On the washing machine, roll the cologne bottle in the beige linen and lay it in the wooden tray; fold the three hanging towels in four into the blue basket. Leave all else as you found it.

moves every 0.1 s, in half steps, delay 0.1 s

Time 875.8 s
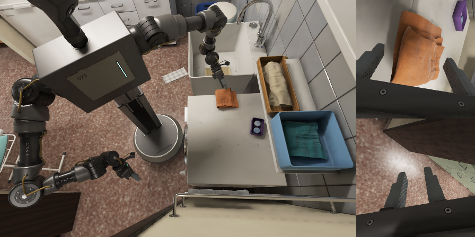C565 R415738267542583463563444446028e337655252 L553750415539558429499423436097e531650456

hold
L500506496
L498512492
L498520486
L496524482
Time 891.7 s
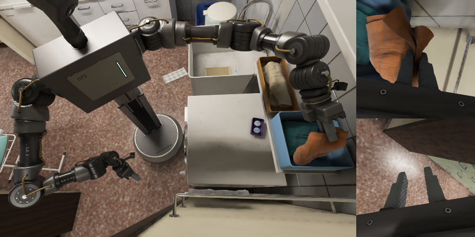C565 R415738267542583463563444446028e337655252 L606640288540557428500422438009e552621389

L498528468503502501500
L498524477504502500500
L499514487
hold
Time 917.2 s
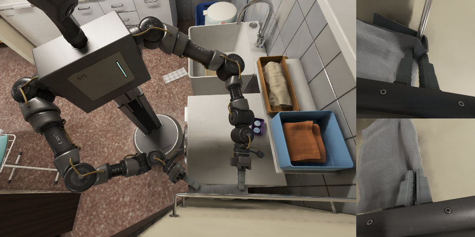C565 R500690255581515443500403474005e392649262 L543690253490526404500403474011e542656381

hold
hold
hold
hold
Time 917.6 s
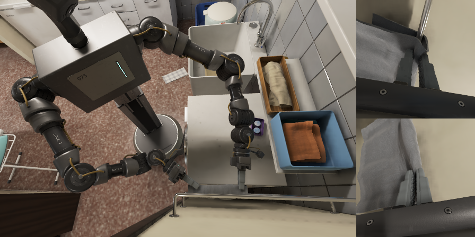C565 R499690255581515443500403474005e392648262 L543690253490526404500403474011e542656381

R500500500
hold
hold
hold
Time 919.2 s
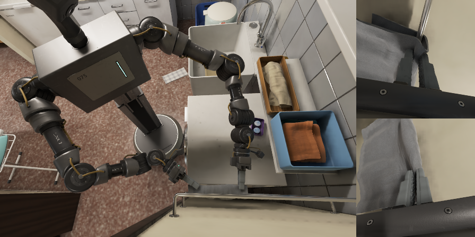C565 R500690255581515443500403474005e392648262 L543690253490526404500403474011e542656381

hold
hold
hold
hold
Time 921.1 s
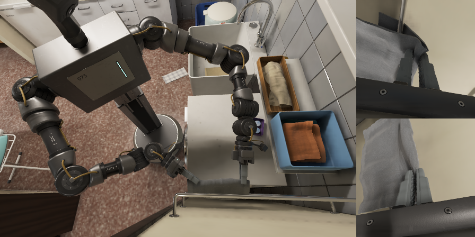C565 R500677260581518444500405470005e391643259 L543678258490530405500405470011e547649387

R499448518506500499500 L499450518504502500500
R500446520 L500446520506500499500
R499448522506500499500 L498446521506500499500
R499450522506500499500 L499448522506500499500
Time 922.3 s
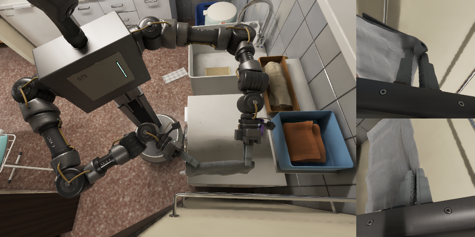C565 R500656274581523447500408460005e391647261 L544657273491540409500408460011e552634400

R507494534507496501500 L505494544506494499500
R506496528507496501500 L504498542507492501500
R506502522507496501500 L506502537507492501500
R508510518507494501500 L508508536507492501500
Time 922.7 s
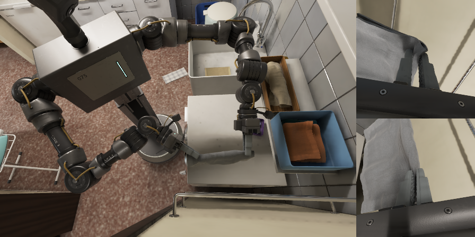C565 R501655281582526450502410457005e393653264 L545655282495543410502410457011e552631407

R509518516508492503500 L507516534507492501500
R510524513508492503500 L508526536509490500500
R510532513508492503500 L510532535509488500500e498490521
R513536514510492502500e498532519 L511538533510486502500
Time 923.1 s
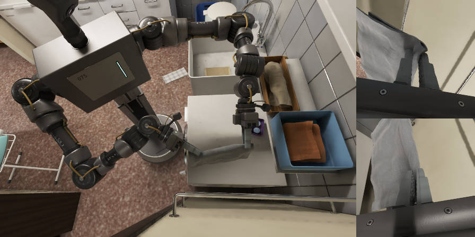C565 R503658285584530455505412452005e393661269 L547658289500548412505412452011e552630412

R513542514511490504500e496534520 L512542530510486502500
R514542511511490504500e494532520 L510544526512488501500
R513546509509492505500 L511546524512488501500
R514544507509492505500 L513544518510488502500
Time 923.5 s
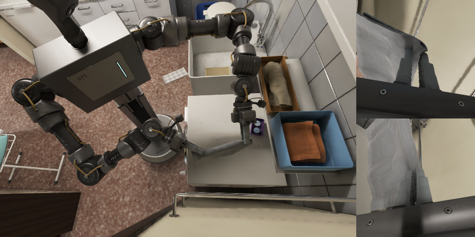C565 R506665287586534462510416447005e393667272 L549666295508554416511416447011e552629416

R515550504509492505500 L514550516510488502500
R517556499511492504500 L515556513510488502500
R519566498510492507500 L514564511510488502500
R522574494510492507500 L514574511510488502500
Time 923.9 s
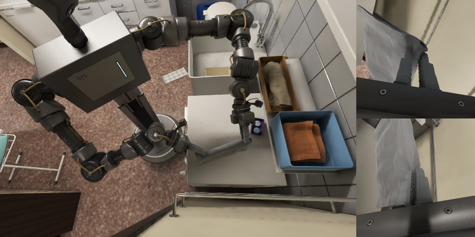C565 R509675288587539468516419443005e392672276 L551675298513559420516419443011e551631416

R521578493510490507500 L516578510511488504500
R523580492510490507500 L518582510511488504500
R520580491510492507500 L516580510511488504500
R521576493508492507500 L515576509510488502500
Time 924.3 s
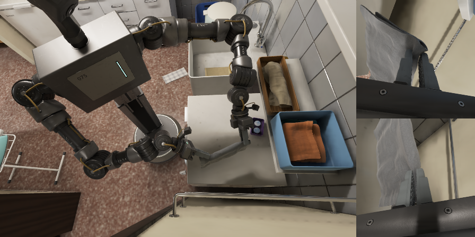C565 R513690287586545476523424439005e392676279 L555690300518565426523424439011e551635414

R516568492507494506500 L512568508508490503500
R515558493507494506500 L510558507506492504500
R508544494 L507544506505494502500
R507528497503498503500 L506528504
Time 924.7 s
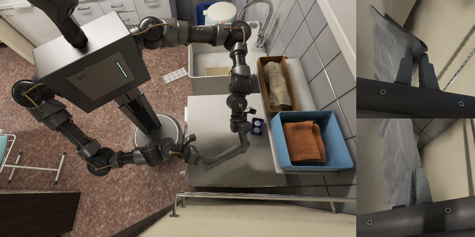C565 R517703285585549482528428437005e394677282 L557704302521569431529428437011e550641411

R502514499 L503514501502498499500
hold
hold
hold
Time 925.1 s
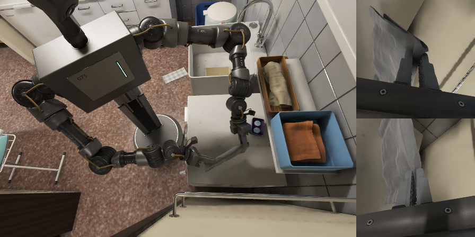C565 R518707285585550484530429436005e394678283 L558708302522570433530429436011e550642410

hold
hold
hold
hold
hold
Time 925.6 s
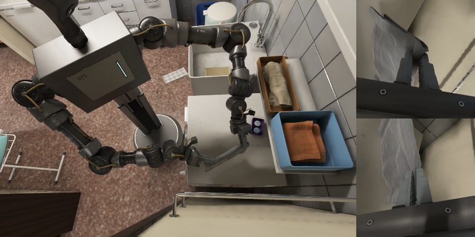C565 R518707285585550484530429436005e394678283 L558708302522570433530429436011e550642410

R498506501 L497506503
R497516503501500502500 L496516506501500502500
R495530509 L496528511503500501500
R493536514503500503500 L494536511503500501500
R492542517503500503500 L491540515503500501500
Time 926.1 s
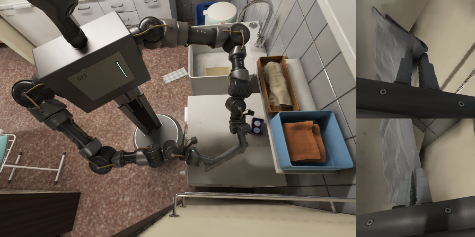C565 R518710285585551484530430436005e394679284 L558711303522571433530430435011e550643411

R491540519503500503500e496512511 L489542518503500503500
R489536523503502503500e495512509 L489534523503500503500
R488530526503502503500 L488532526
R484530532 L486528531504500500500
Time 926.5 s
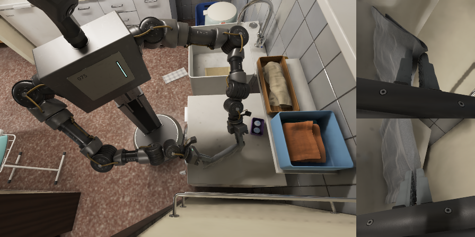C565 R516717289584553485531432434005e393681286 L556719307521573435531432434011e549646412

R483528534503500503500 L484528536
R482528537 L482526537503500501500
R484528536503500503500 L482528537503500503500
R483530534503500503500 L483530534
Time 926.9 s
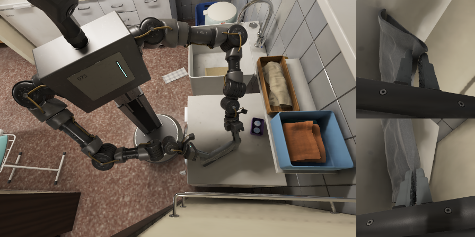C565 R513723295583554486532434432005e391685289 L553724313521574436532433432011e548647415

R485532534503500503500 L485532534505500502500
R484536532503502503500 L485536534505500502500e498500510
R484536532505502502500 L484536532505500502500
R484538532505500502500 L486538531505500502500
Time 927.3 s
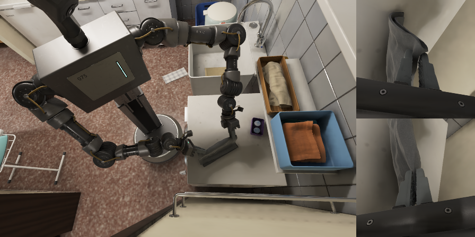C565 R510729302582556486533436431005e390689292 L550730320519577439533436431011e547648418

R486538531505500502500 L486538533505500502500
R485538534504500505500 L485538534505500502500
R485536534504500505500 L485536534505500502500
R483536534504500505500 L483534534
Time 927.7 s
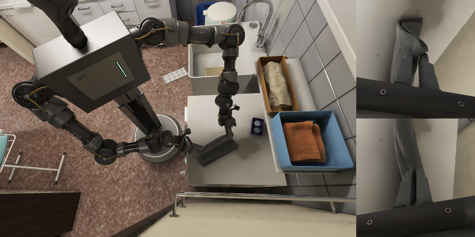C565 R507737308581558488533439428005e388692296 L547738326518579441534439428011e547649420

R483536534505500502500 L484534536503500503500
R482534537505502502500 L482536537505500502500
R483534539505502502500 L482534537505500502500
R484530536503502503500 L481532535505500502500
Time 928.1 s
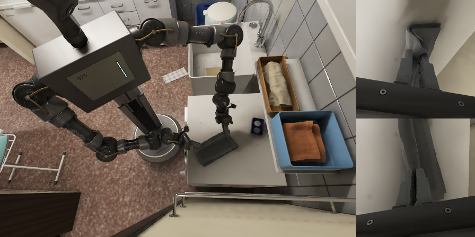C565 R504744314579560490534442427005e386695300 L544744333517581443535441427011e545651423

R485528534503500503500 L485526534503500503500
R486522531503500503500 L486524531503500503500
R485520529505500502500 L487520528505500502500
R486518526505500502500 L486518526
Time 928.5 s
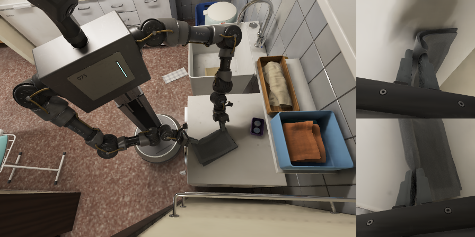C565 R501749321578562490535444425005e385698305 L541750339516583446535444425011e545652425

R487516524503500503500 L487514524503500501500
R491512519 L490512520503500501500
R493508514503500501500 L493508514
R496504506 L497504508
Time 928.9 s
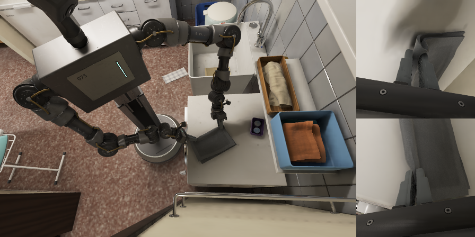C565 R499752326577563492536446423005e384700307 L538753344515584448536446424011e544653426

hold
hold
hold
R497500503500500500490 L499500503500500500490
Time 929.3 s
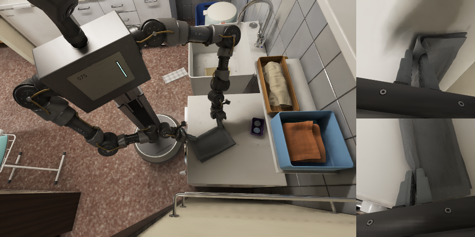C565 R498753327577563492536447423005e384700308 L538754345515584448536447423011e544653427

R497500508e502500495 L496500506
R494502511e500500496 L494500511
R492502512500500500508e497502499 L495500513500500500507
R492500512e495502504 L495500513
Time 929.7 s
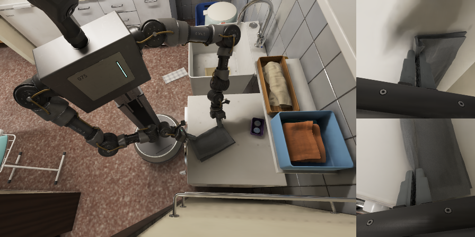C565 R498753328577563492535447423004e384700307 L537754346515584448536447423004e544653427

R493500510500500500520e495502504 L494502511500500500520
R495500509e497502503 L496500511
R493500510 L495500509
R495500513 L494500511
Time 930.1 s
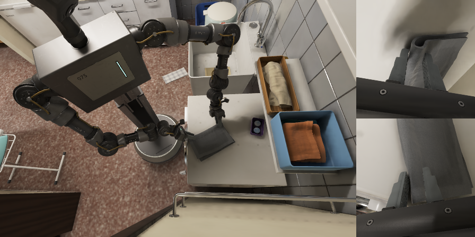C565 R496753330577563492535447423024e383700308 L537754348515584448536447423024e544652429

R493500514 L491500513
R493500519 L490498518
R490498520 L491498519
R490498520 L490500522
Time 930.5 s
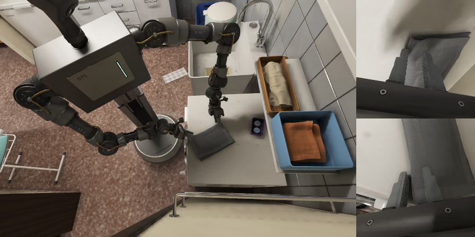C565 R495753333577563492535447423024e382701309 L535754351515584448536447423024e543651430

R490498520 L489500523
R490498522 L488498521
R490498522 L490498520
R491498519 L490498518
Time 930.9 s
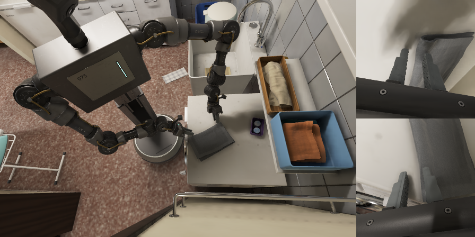C565 R493753337577563492536447423024e381702311 L533754355515584448536447423024e543650433

R492498517500500500503 L494496516500500500503
R493490514 L493490514
R492480512500500500504 L495480513
R494468511 L494468511
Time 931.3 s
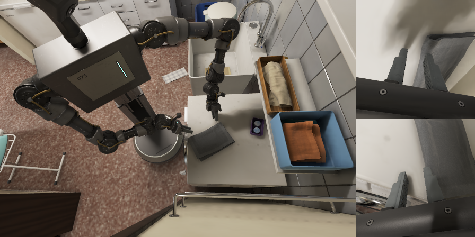C565 R492751340578563492535447423028e380703312 L532752358515584448536447423027e543649435

R494460511 L496458511
R495452509 L495452509
R494452507 L495452509
R496458506 L494460507500500500503
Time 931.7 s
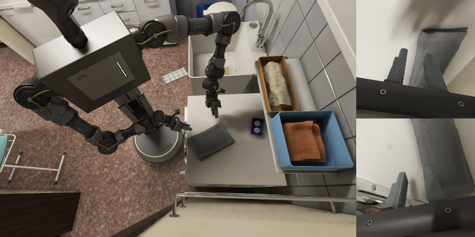C565 R491744342577563492536447423028e380703311 L531744360515584448536447423027e543643438

R498468505500500500503 L497468503
R499482503 L498482501
hold
hold
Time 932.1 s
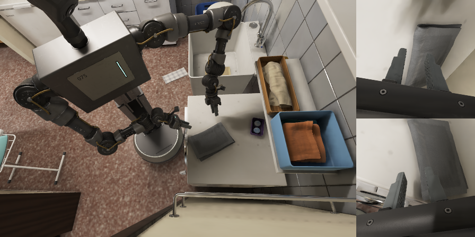C565 R490738343577563492536447423031e380702310 L531739361515584448536447423030e543638441

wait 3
R499500498500498500500 L499500498500502500500
R501500497498496501503 L499500498501504497503
R502500495496494502500 L498498496502508495500
R503500492496492500500 L496498495504510494504
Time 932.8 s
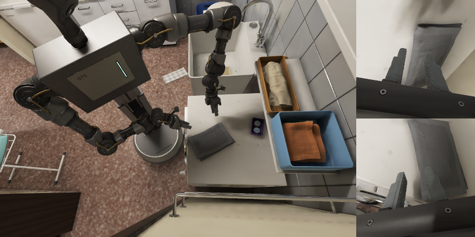C565 R490738343577563493537447424031e380702309 L531739361515584448535447423030e543638441

R502500490494488501500 L495498494503512492500
R501500488494486501500 L495498494504514489500
R503498488492484502500 L495498494505518487500
R504498485489482501503e504486470 L494498492505520487503
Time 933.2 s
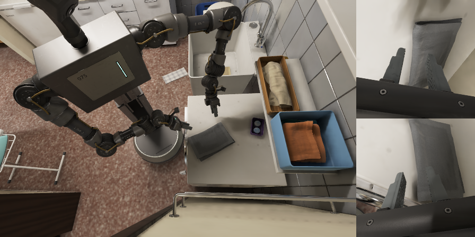C565 R491738341577563496542444429034e380701307 L530739360515585449526447419034e544639440

R505500482487478501500 L493498490506524484500
R506500480487476501500 L495498489505526482500
R504500480487476501500 L494496487507526481500
R503500479487474501503 L492496488506528480503
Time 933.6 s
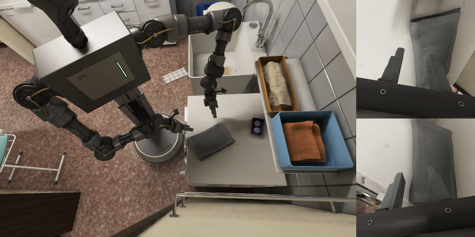C565 R492738338577564502552439440037e381699301 L529739358516585450508448415037e544640439

R505500478486472502500 L490496487506530480500
R507498477485472500500 L491496486506530480500e504506485
R507498477483472501500 L492496484508530479500
R504500476484470503503 L492496484507532477503
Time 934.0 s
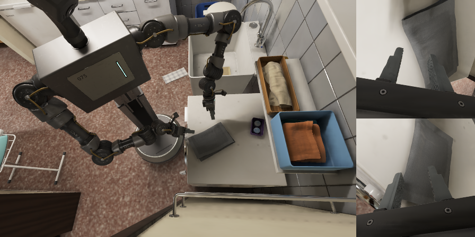C565 R493738334576565509561434456040e382694295 L527738356518585450484452414040e544642437

R506500475484470503500 L489496485509534476500
R506500475485470500500 L490496487507532477500
R504500476485470500500 L489496485507532477500
R504500474483468501503 L491496486507532477503
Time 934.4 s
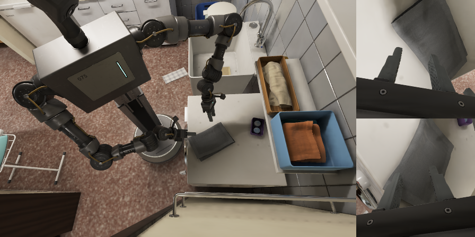C565 R494738329572567516569431476043e386689289 L526737353520584450459461418043e545644434

R504500476484470503500 L491496484508532479500
R506500475484472503500 L493496485508532479500
R505500478486472502500 L491496486508530479500
R505498478485472500503 L492496488508530479503
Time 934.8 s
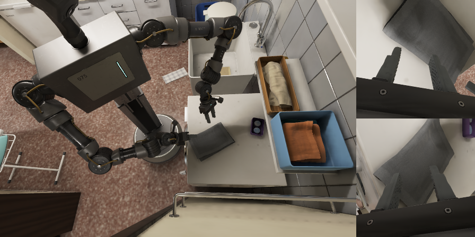C565 R495738325568570523572431498046e390682283 L524737350522584450437473427046e545646432

R503500479486474502500 L491496486506528480500
R503500479487476501500 L492496488505526482500
R504500480489478501500 L492498488506524484500
R503500483489480501503 L495498489504522485500
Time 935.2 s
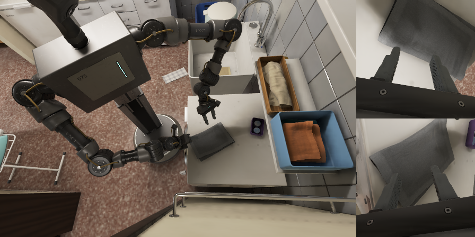C565 R496738320562573528572432517049e395675280 L523736348523583449421485440049e545648430

R502500486489482501500 L495496489504520485500
R502500486490484502500 L495498494503518488504
R500500487492486502500 L495498494504514489500
R502498490494490501503 L496498495503512492500
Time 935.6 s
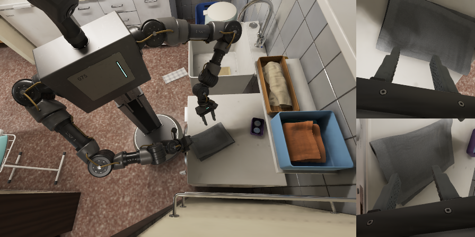C565 R497739317558575530569434531052e398671279 L522735346524582448413495451053e545649429

R499500494496492500500 L497498495502508495500
hold
L499500498501502497500
hold
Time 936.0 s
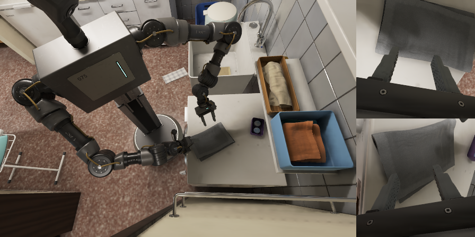C565 R497739316556577531567436537055e400669279 L521735345525582448410499456053e545650429

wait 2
R499500498
L499500498 B500500501
B500500502
R499500498 L498498496 B500500504
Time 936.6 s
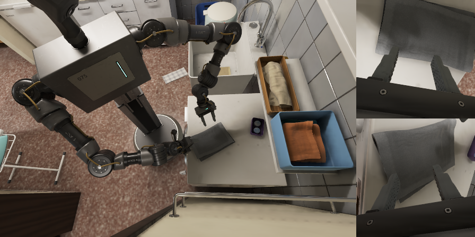C565 R497739316556577531567436537055e399669279 L521735345525582448410500457053e544650428

R498500496 L498498496 B500500505
R496498495 L498500495500502500500 B500500507
R495498494500502500500 L497500493 B500500507
R494500492 L496500491500504500500 B500500509
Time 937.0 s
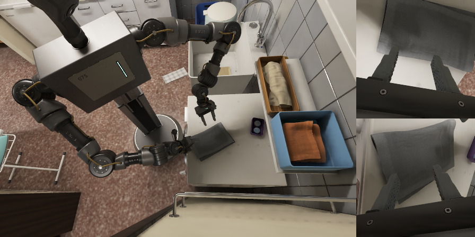C565 R498739316556577532567436538055e401669279 L521735346526582449410500456053e544650430

R493500490500504500500 L494498487 B500500509
R491500489 L494500485500504500500 B500500511
R490500487500504500500 L495500483 B500500512
R489500483500504500500 L494500481500504500500 B500500513
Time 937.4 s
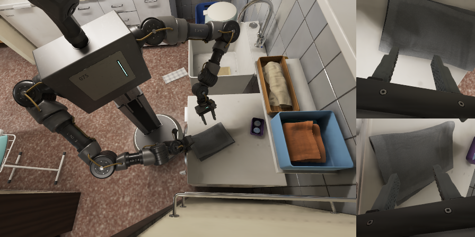C565 R498739317556577532566436538055e402669277 L522735347526582449410500455053e543651432

R489500483500506500500 L494500479500504500500 B500500514
R486500482500506500500 L491500478500506500500 B500500515
R486500480500506500500 L491500476500506500500 B500500516
R485500478500506500500 L490498474500506500500 B500500516
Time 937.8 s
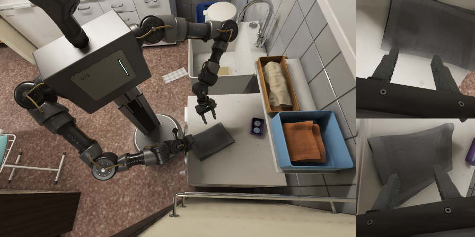C565 R499739318556577532566436539055e403669276 L522735348526582449411500454053e541652435

R483500476500506500500 L491500469500506500500 B500500517
R483500474500506500500 L489500468500508500500e507504470 B500500519
R483500474500506500500 L489500468500508500500 B500500520
R481500472500508500500 L490498468500508500500 B500500520
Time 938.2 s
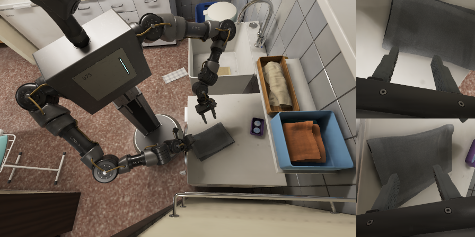C565 R499739319555577533566436539055e405670273 L522735349527582449411500454053e540654438

R479500473500508500500 L490500465500508500500 B500500521
R479498469500508500500 L488500464500508500500 B500500522
R479500468500508500500e475496476 L486500460501508502500 B500500523
R479500466500510500500 L488498458500508500500 B500500523
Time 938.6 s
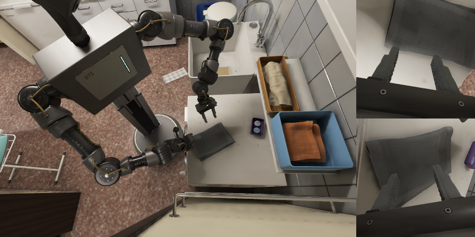C565 R500739320555577534565436540055e407670270 L523735351527582449412500453053e538656441

R478500466500510500500 L488500458500510500500 B500500523
R476500464500510500500 L487500458500510500500 B500500524
R475500464500510500500 L486500458500510500500 B500500524
R475500464500510500500 L484498456500510500500 B500500525
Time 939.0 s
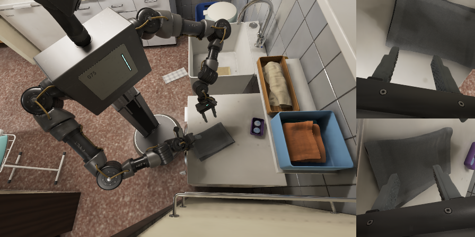C565 R500739321555577534565436540055e410670266 L523735351527582449412500453053e535658443

R476500463500510500500 L487498453500510500500 B500500525
R477500463500510500500 L486500454500510500500 B500500525
R475500461500510500500 L487500453500510500500 B500500526
R474500460500510500500 L485500453500510500500 B500500526
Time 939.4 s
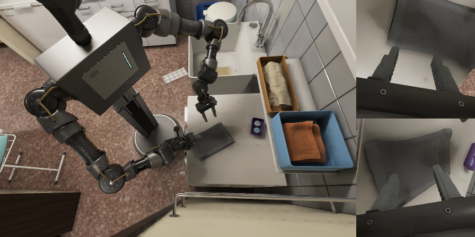C565 R501739321555577534565436541055e412671263 L523735352528582450412500452053e532660445

R475500460500510500500 L486498453500510500500 B500500526
R474500461500510500500 L485500451500510500500 B500500526
R474500459500510500500 L486500451500512500500 B500500526
R475500459500512500500 L485500450500512500500 B500500526
